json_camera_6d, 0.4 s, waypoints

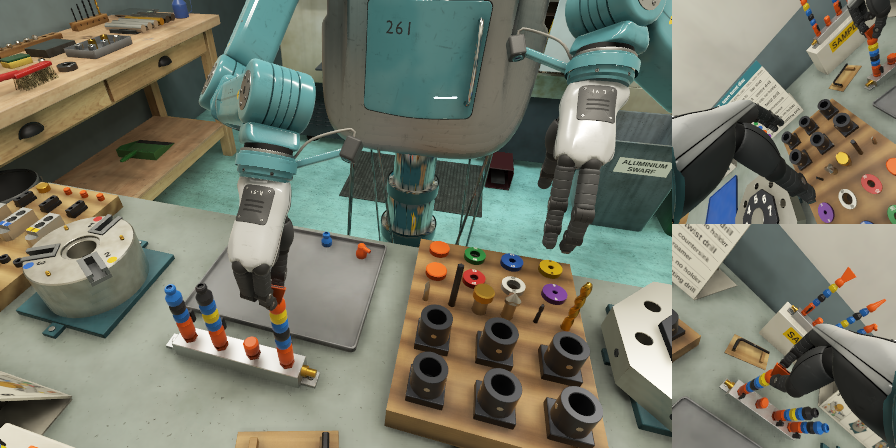R -74 83 468, 2 78 63, -28 61 -74, 0, tips 15 35 124, 16 55 125, 7 44 65. L 251 -20 465, 2 77 63, 28 -61 74, 96, tips 15 12 123, 21 -106 124, 4 -106 125. Base. Camera 533, -2 -77 -63
{"right": {"position": [-0.074, 0.083, 0.468], "rotation": [0.959, 0.160, -0.235, -0.283, 0.609, -0.741], "gripper": 0.000, "thumb": [0.015, 0.035, 0.124], "index": [0.016, 0.055, 0.125], "middle": [0.007, 0.044, 0.065]}, "left": {"position": [0.251, -0.020, 0.465], "rotation": [-0.959, -0.160, 0.233, 0.282, -0.612, 0.739], "gripper": 0.096, "thumb": [0.015, 0.012, 0.123], "index": [0.021, -0.106, 0.124], "middle": [0.004, -0.106, 0.125]}, "base": [0.000, 0.000, 0.000]}

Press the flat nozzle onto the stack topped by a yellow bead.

{"right": {"position": [-0.076, 0.097, 0.484], "rotation": [0.959, 0.161, -0.235, -0.284, 0.610, -0.740], "gripper": 0.000, "thumb": [0.016, 0.043, 0.122], "index": [0.017, 0.047, 0.123], "middle": [0.007, 0.045, 0.064]}, "left": {"position": [0.251, -0.020, 0.465], "rotation": [-0.959, -0.160, 0.233, 0.282, -0.612, 0.739], "gripper": 0.096, "thumb": [0.015, 0.012, 0.123], "index": [0.021, -0.106, 0.124], "middle": [0.004, -0.106, 0.125]}, "base": [0.000, 0.000, 0.000]}
